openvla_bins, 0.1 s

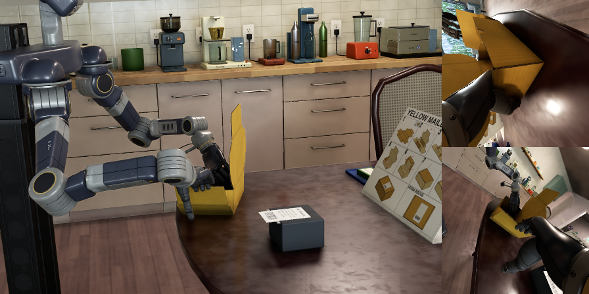R -69 141 1583, 20 80 57, 14 -60 79, 93, tips 15 -6 124, 21 101 125, 4 103 126, -12 104 122, -28 102 104. L 32 124 1978, 70 69 20, 13 -40 91, 5, tips 13 -38 123, 20 -58 124, 4 -58 124, -12 -58 120, -28 -59 109. Base. Camera 1368, -4 -97 -24

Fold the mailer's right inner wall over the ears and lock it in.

130 137 141 140 126 124 190 128 128 128 128 129 128 128 126 128 128 126 128 128 126 129 129 128 128 128 128 128 1 128 127 127 128 129 128 128 128 128 128 128 128 128 128 128 128 128 128
